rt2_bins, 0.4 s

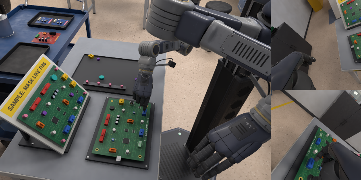R 331 -7 70, 0 0 -100, 48 87 0, 23, tips 15 20 124, 15 74 125, 6 44 74, -10 41 66, -21 39 59. L 328 382 307, 0 0 -100, -100 0 0, 96, tips 15 12 123, 21 -106 124, 4 -106 125, -13 -107 122, -28 -104 102. Base. Camera 596 540 751, -26 -66 -70, -94 33 4

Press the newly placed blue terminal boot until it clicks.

0 126 124 118 128 128 128 194 128 128 128 128 128 128 128 128 128 128 128 128 128 128 128 128 128 128 128 128 128 0 128 128 128 128 128 128 128 128 128 128 128 128 128 128 128 128 128 128
